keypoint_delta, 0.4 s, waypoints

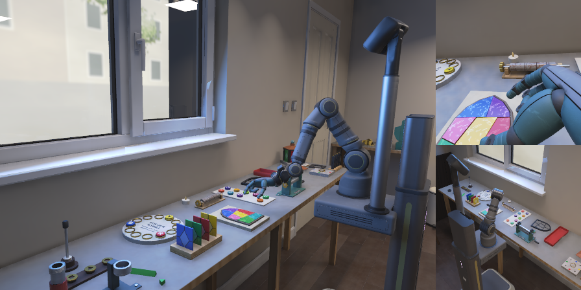R 156 428 1292, -55 59 -60, -74 0 68, 39, tips 12 4 104, 12 75 105, 6 36 62. Base. Camera 524, 0 16 99, 100 -2 0

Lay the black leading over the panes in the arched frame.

R483469659504495493496495499t500499500i500500500m500500500 B500500500
